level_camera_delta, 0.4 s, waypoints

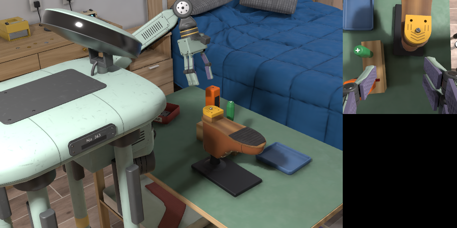R 82 643 1466, 23 93 -29, -76 -1 -65, 66. Base. Camera 951, -2 47 88, 100 4 0

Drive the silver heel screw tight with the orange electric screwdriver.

R486546597464492467500 B500500500
